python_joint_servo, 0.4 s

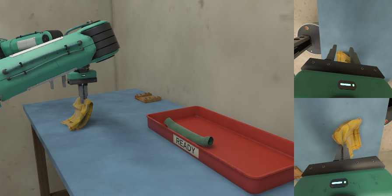R joints 107 1 -99 88 108 -82 -4, 508 127 102, -1 0 -100, -100 4 1, 3. L joints 106 66 -89 124 104 -99 -32, 448 302 143, 0 0 -100, 100 -3 0, 42. Torso joints 477. Base. Camera 167 -1017 397, 47 85 -25, 87 -50 -3
right.servo_j([1.876, 0.018, -1.731, 1.537, 1.891, -1.434, -0.062])
right.gripper.move(0.003)
left.servo_j([1.857, 1.145, -1.561, 2.172, 1.815, -1.726, -0.557])
left.gripper.move(0.042)
torso.move(0.477)
base.move(0.000, 0.000, 0.000)

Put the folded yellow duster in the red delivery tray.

right.servo_j([1.977, 0.094, -1.655, 1.495, 1.973, -1.563, -0.145])
right.gripper.move(0.000)
left.servo_j([1.857, 1.144, -1.561, 2.172, 1.816, -1.727, -0.556])
